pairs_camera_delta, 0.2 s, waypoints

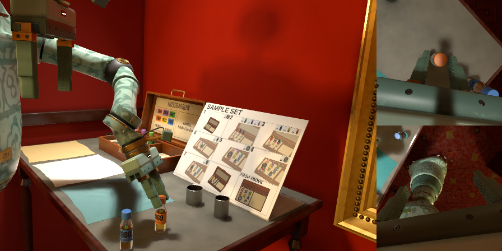R -211 -59 463, -5 98 19, 1 19 -98, 110. L -67 179 736, 43 90 1, -31 16 -94, 32. Base. Camera 1200, 5 -98 -19

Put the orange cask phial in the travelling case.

R: position x=+0 y=+0 z=+0 | L: position x=+0 y=+0 z=+0 rotation rx=+0.6 ry=+0.2 rz=-0.3 grip=-6 | base forward=+0 left=+0 turn_left=-0.1
